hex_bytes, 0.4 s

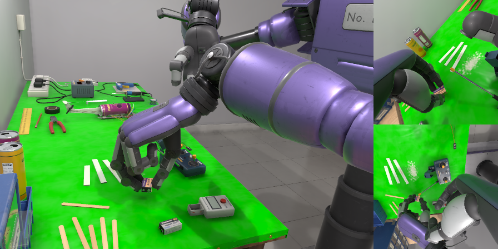R -4 185 770, -25 33 -91, 30 92 25, 15, tips 30 53 195, 29 113 198, 11 76 129, -18 71 115, -37 68 104. L -62 387 646, 0 100 0, 100 0 3, 20, tips 26 -58 217, 42 -105 219, 11 -105 218, -18 -73 99, -39 -73 89. Camera 443, 3 33 94, 99 -10 0

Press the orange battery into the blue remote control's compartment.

800800800800800800E9C80080080080080080080080080080080080080080080091681751F766924AB9F80800800800800800800800800800800800800800800800
